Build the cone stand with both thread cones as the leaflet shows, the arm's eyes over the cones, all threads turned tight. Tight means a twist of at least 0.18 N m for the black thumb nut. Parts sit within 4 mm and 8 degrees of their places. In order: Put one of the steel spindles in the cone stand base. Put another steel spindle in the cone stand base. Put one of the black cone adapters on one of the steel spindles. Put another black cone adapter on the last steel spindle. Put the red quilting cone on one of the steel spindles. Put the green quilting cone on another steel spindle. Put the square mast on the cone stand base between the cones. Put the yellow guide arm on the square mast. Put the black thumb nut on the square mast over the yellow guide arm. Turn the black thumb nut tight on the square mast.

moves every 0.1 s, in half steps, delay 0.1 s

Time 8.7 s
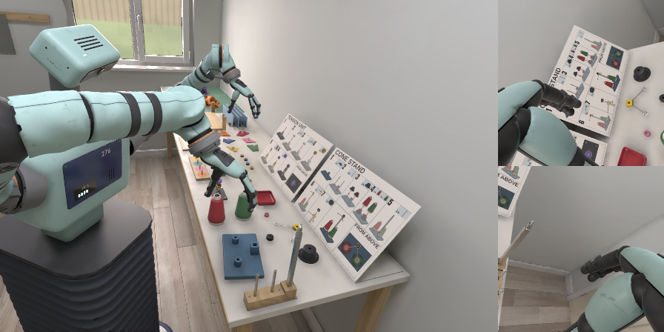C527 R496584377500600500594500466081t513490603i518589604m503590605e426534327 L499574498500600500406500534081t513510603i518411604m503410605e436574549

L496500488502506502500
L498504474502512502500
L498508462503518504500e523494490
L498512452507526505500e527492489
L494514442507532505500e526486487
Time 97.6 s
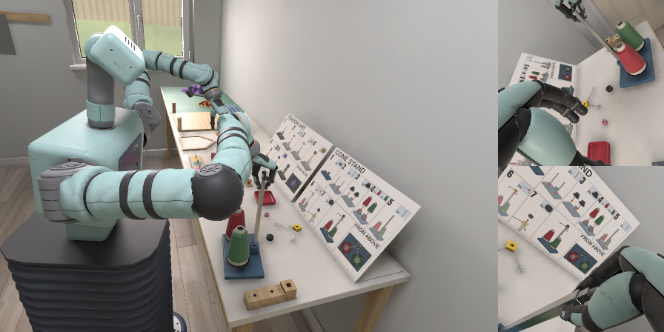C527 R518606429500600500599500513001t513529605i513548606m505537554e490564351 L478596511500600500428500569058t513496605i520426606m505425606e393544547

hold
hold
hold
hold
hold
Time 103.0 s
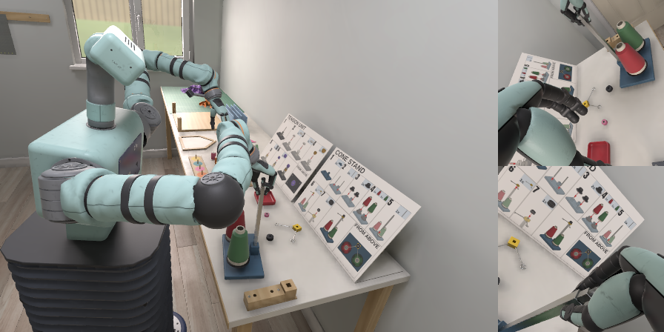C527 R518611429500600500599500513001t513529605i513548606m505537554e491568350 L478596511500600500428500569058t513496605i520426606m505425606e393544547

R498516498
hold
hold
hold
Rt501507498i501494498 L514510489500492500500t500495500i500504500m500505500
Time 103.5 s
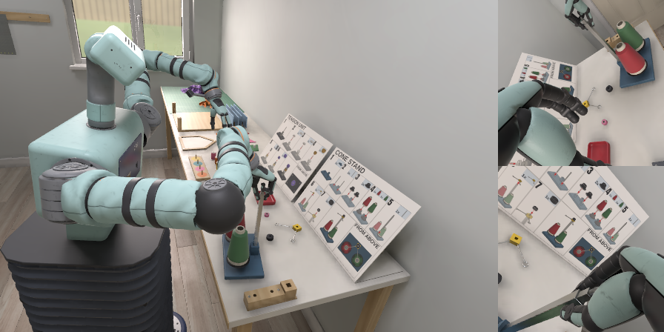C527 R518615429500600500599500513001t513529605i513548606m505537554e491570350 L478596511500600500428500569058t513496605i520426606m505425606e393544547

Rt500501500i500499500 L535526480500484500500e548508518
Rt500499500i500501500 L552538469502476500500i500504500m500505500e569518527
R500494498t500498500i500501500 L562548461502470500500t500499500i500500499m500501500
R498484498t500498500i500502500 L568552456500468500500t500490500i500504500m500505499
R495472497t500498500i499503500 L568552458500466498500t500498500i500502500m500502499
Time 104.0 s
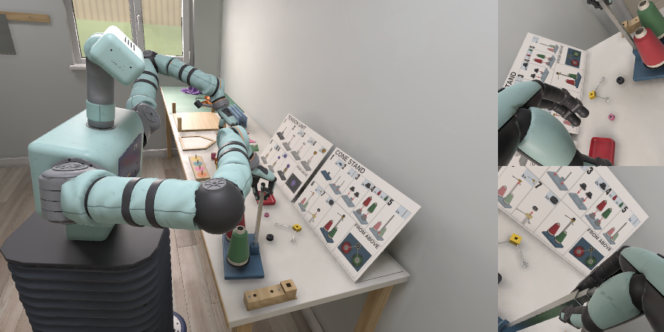C527 R518614428500600500599500513005t513527605i513550606m505537554e491569350 L491606504498600501416498554049t513492605i520430605m505430606e414554556

R495450495500498500500t500493499i499508499m500500502 L571550464499464496500t500494499i500504500m500504499e625668534
R491434485500496500500t500492499i500509499m500500504 L575548461499464494500t500502500i500501500m500499500
R480448451500490500500 L571550454501466496500m500499500
R465472415500482500500m500498504 L569550452502466498500i500499500
R459484399500476500500m500500505e454520396 L571550452502466498500
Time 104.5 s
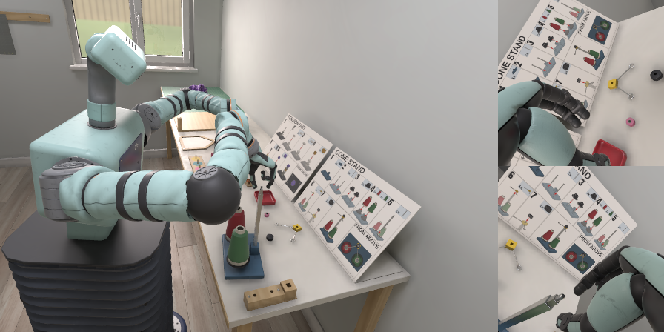C527 R516603424500600500598500517016t513519604i513559605m505537557e488563344 L510620495499600499404499526042t513488605i520433605m505433605e440584558

R459488399500476502500m500500504 L572550456502466498500
R459490401500476502500 L570552460502466498500
R458490404498476502500 L568554460501466496500
R457492402498476502500 L568552460501468496500
R457492402500476502500 L570552460502468498500
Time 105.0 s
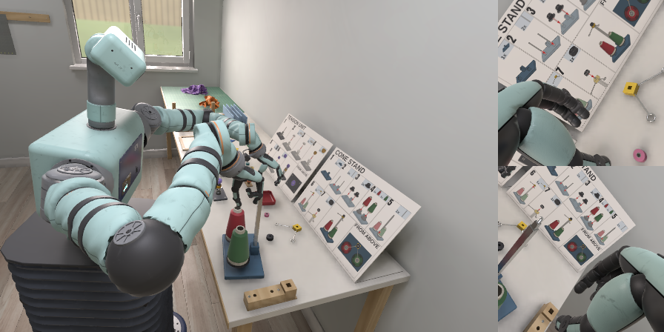C527 R504599394500600500591500541018t513518604i513561605m505537562e462567309 L532637482499600500400499491044t513489605i520432605m505432605e466602539

R457492402500476502500 L570552460502466498500
R457490400498476502500 L570552460502466498500
R457490402498476502500 L568552460502468498500
R458490404500476502500 L565550463501468496500
R459488403500476500500 L552540471501474496500
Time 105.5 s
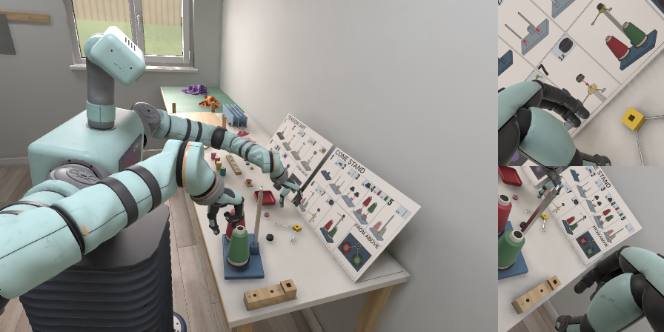C527 R494598369500600500580500560018t513518604i513561605m505537562e428558298 L550651472498600500407498463044t513489605i520432605m505432605e478609519

R462488407500478500500e398468523 L537528480502482498500
R467490424500482500500e435494513 L521514490500490498500
R476492443500486500500
R487496470
R493498493498498502500
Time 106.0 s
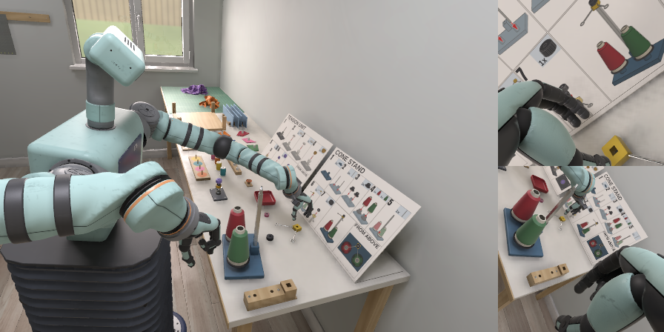C527 R485596347501600501568499574018t513518604i513561605m505537562e402550303 L559658467499600500413499450044t513489605i520432605m505432605e483610505

L498498502
R498496502
hold
hold
hold
R499498504 L499496504
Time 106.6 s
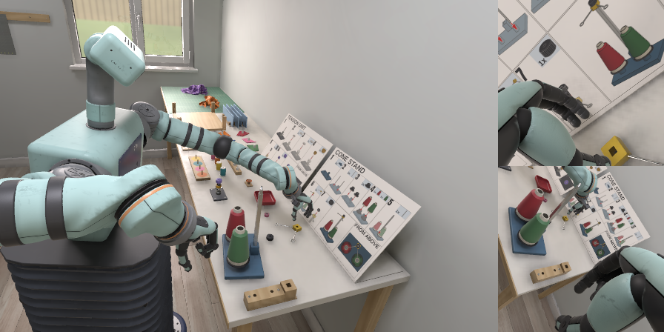C527 R484596345500600500567500574018t513518604i513561605m505537562e401550303 L559658467499600500413500450044t513489605i520432605m505432605e482611505

hold
hold
hold
R496496503 L492514501500498498500
L490532502
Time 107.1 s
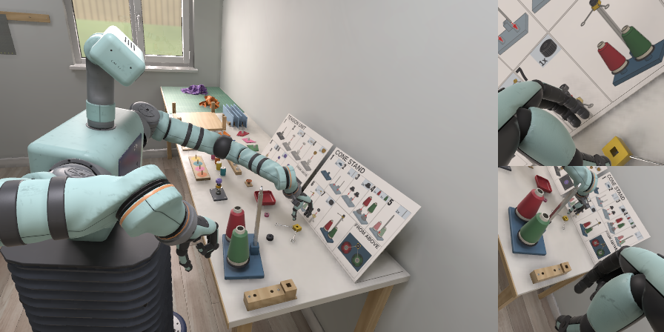C527 R484596346500600500567500574018t513518604i513561605m505537562e401550303 L559658468500600500414500450044t513489605i520432605m505432605e482611506

L492542503
L494544503
L496532501
L498518500
L498508502
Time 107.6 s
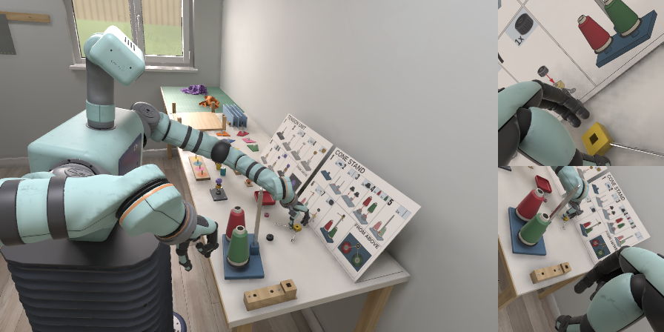C527 R484596346500600500567500574018t513518604i513561605m505537562e401550303 L558669468500600500414500449044t513489605i520432605m505432605e481616504

hold
hold
hold
Lt500495500i500505500m500504500
hold
Lt500495500i500505500m500504500
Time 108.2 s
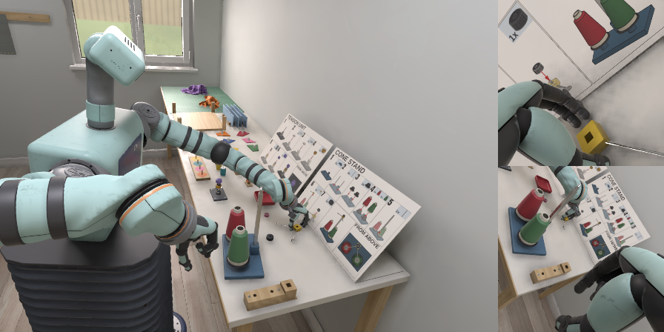C527 R484596346500600500567500574018t513518604i513561605m505537562e401550303 L558670468500600500414500449040t513487605i520435605m505434605e481616504

Lt500495500i500505500m500504500
Lt500496500i500505500m500504500
Lt500496500i500505500m500504500
Lt500495500i500505500m500504500
Lt500495500i500505500m500504500
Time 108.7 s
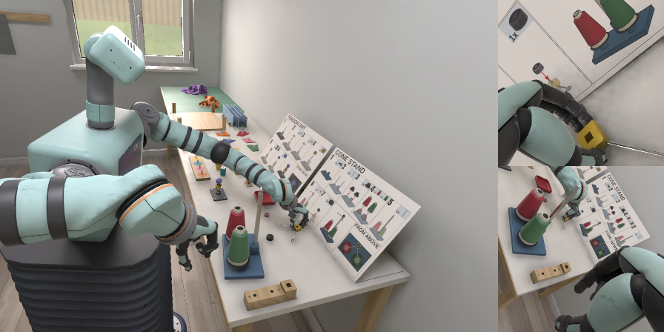C527 R484596346500600500567500574018t513518604i513561605m505537562e401550303 L558670468500600500414500449026t513480605i520443605m505441605e481616504

Lt500500499i500503500m500504500
Li500500499m500504501
Lt500496499i500502499m501500500
Lt501488498i499505499m500501499
Lt501482496i499508499m500504498
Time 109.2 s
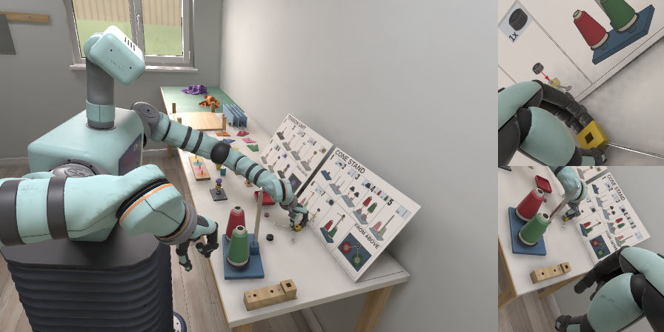C527 R484596346500600500567500574018t513518604i513561605m505537562e401550303 L558670468500600500414500449023t513480604i520444605m505443605e481616504

Lt501482495i499509498m499507497
L498490500i499510497
L498480500m500508497
L498460502
L496436503t502484495
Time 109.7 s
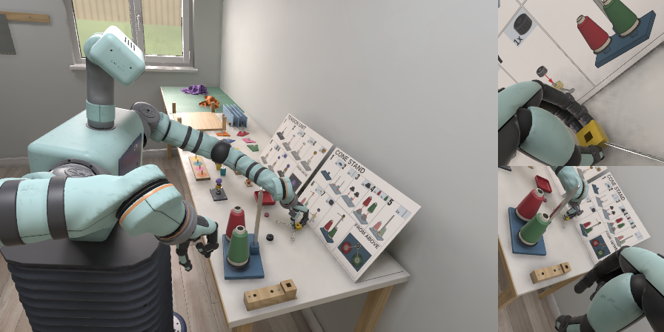C527 R484596346500600500567500574018t513518604i513561605m505537562e401550303 L558666468500600500414500449021t512477604i521445605m506443605e481615505

L496416501e510466512
L498402498e514458510
L495398493500502500500e515456504
L493398483500504500500
L489400471500506502500
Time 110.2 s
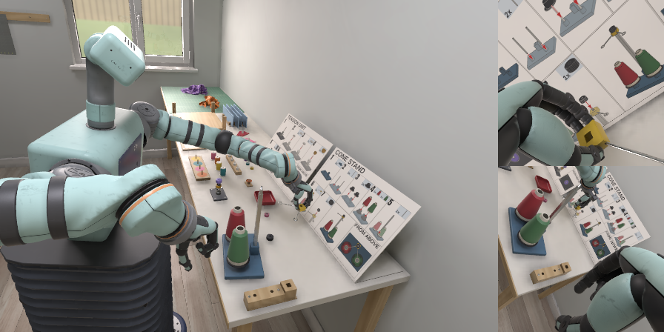C527 R484596346500600500567500574018t513518604i513561605m505537562e401550303 L558640466501600500413501451021t512478604i521445605m506444605e484604508

L485408456500508502500t503483495
L482418440500510500500
L480430428500514500500
L471438426500516500500
L463440427500516500500
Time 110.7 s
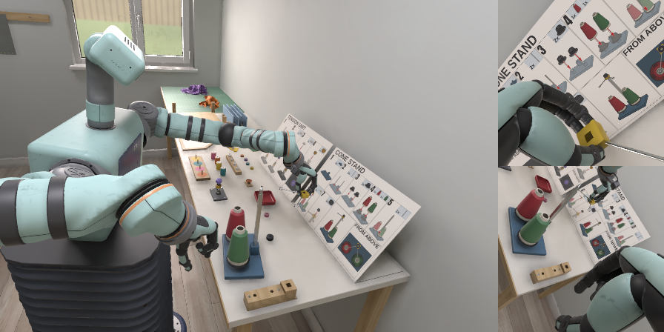C527 R484596346500600500567500574018t513518604i513561605m505537562e401550303 L553619448501600500408501461021t513478604i521445605m506444605e488595498

L452440433500516500500
L440440443500518500500
L430442455500518500500
L420444469498516502500
L415446478500516502500
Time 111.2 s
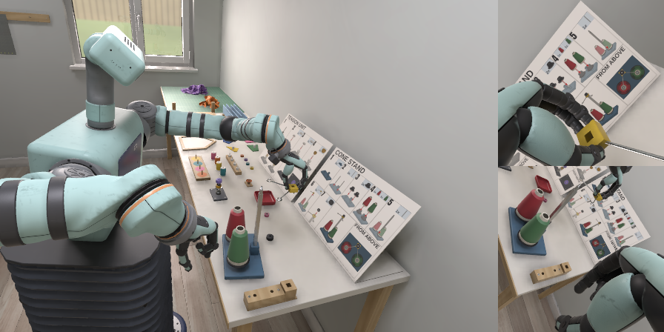C527 R484596346500600500567500574018t513518604i513561605m505537562e401550303 L536604433501600500403501477021t513478604i521445605m506444605e490585495

L412450482500516502500
L421466487500514502500e495436517
L440490492500510502500e494454515
L463502496498506502500
L484500501
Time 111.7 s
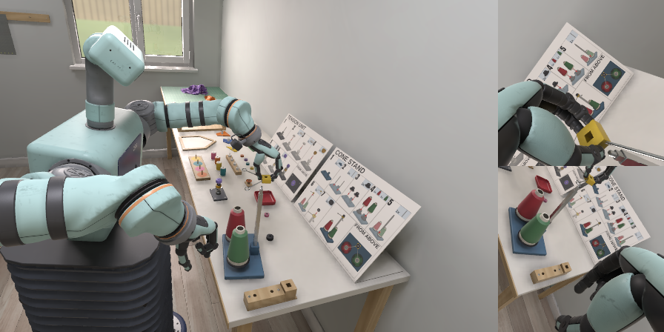C527 R484596346500600500567500574018t513518604i513561605m505537562e402550303 L518598429502600500401502488021t513478604i521445605m506444605e489573498

L496498503
L498498502500500502500
Lt503483495m499507497
L496498503500498500500
L495502505500496500500
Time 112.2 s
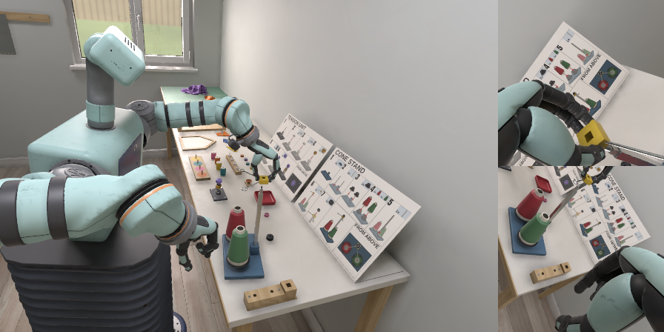C527 R484596346500600500567500574018t513518604i513561605m505537562e402550303 L517598429500600500401500488021t513478604i521445605m505444605e489572499

L493506505500496500500
L494506503500496500500
L496508503
L498508502
L498508502
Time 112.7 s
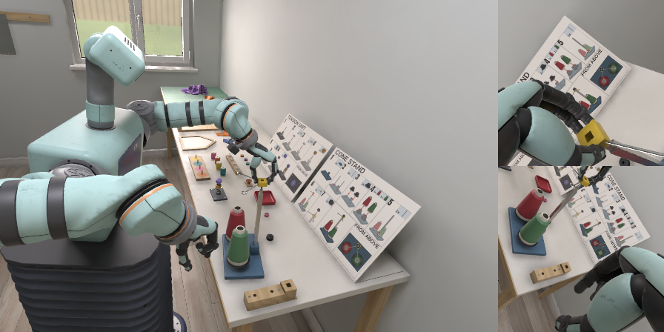C527 R484596346500600500567500574018t513518604i513561605m505537562e402550303 L517601429500600500401500485021t514478604i521445605m505444604e489572499

L496508503
L496508503
L498506500
L498506500
L496508503
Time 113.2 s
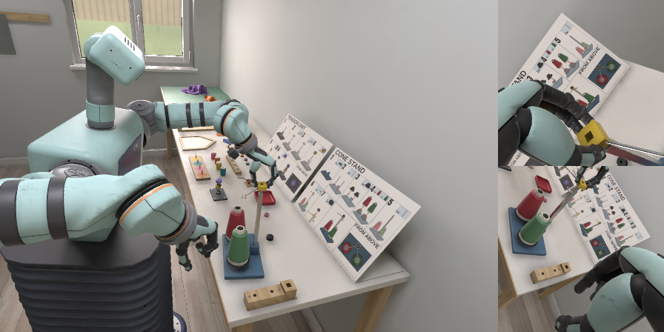C527 R484596346500600500567500574018t513518604i513561605m505537562e402550303 L517604429500600500401500485021t514478604i521445605m505444604e489574499

L496508503
L498508502
L498508502
L496508503e502522498
L496506503e502520498
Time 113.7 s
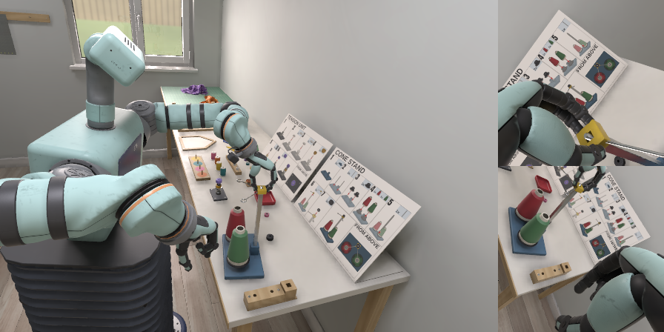C527 R484596346500600500567500574018t513518604i513561605m505537562e402550303 L517607429500600500401500485021t514478604i521445605m505444604e489576499

Le500508500
hold
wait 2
Lt501488497i499507498m500504498
Lt500497500i500502500m500501500
Lt500501500i500499500m500499500
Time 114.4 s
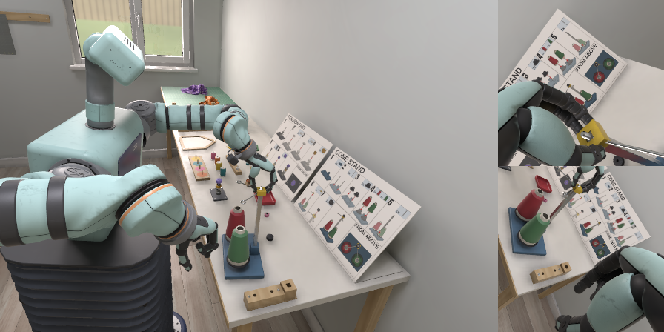C527 R484596346500600500567500574018t513518604i513561605m505537562e402550303 L517608429500600500401500485021t514478604i521444605m505444604e489578499

Lt500501500i500499500m500499500
Lt500501500i500498500m500498500
Lt500502500i500497500m500497500
Lt500506500i500493500m500494500
Lt500508500i500491500m500492501
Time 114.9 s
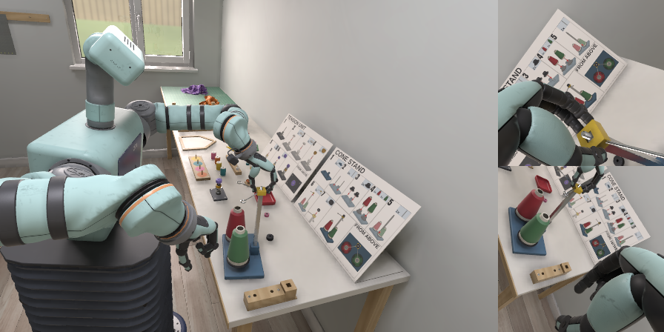C527 R484596346500600500567500574018t513518604i513561605m505537562e402550303 L517608429500600500401500485028t514481605i521441606m505441605e489578499

Li499494500
Lt499503500
Lm500499500
hold
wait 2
L498494502
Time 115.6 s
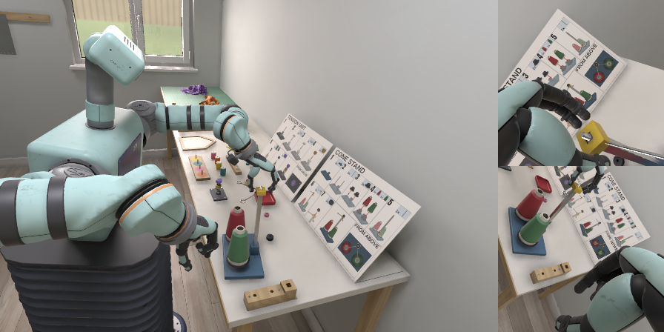C527 R484596346500600500567500574018t513518604i513561605m505537562e402550303 L517608429500600500401500485042t513488605i520434606m505434606e489578499

L498484502
L498472502
L499458506500504500500
L502456512500510500500
L512482520500522500500
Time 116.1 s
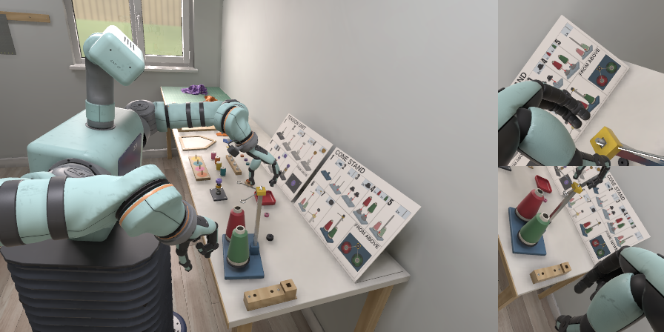C527 R484596346500600500567500574018t513518604i513561605m505537562e402550303 L517600430500600500401500489042t513488605i520434606m505434606e489574500

L519514529498532500500
L522530535498534500500e491600534
L520534535500534500500e486598527
L520534535500534498500
L520534533500534498500
